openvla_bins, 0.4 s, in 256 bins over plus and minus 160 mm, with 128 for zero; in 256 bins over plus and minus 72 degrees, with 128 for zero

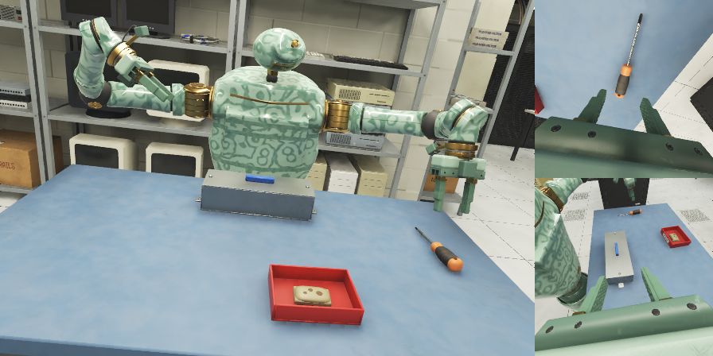R -255 -207 933, 74 65 17, 2 22 -97, 59. L 439 70 885, -9 99 12, 99 7 14, 60. Base. Camera 463, 12 -92 -36

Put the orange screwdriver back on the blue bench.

128 128 128 128 128 128 138 128 129 129 128 128 128 139 128 128 128
